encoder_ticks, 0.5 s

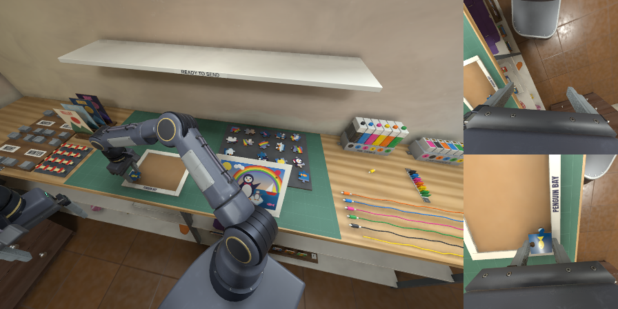R joints 2 62 21 56 -40 72 -2, 632 -146 39, 0 0 -100, -44 90 0, 44. L joints -25 23 3 89 -19 78 33, 436 89 240, 0 0 -100, 0 100 0, 110. Torso joints 484. Base. Head -53 49. Camera 20 -63 675, 39 -53 -75, -80 -60 0
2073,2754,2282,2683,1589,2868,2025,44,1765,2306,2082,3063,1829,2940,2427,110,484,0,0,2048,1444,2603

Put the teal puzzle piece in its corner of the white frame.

2078,2769,2283,2684,1581,2854,2029,35,1766,2307,2082,3064,1829,2939,2427,110,484,0,0,2048,1444,2603
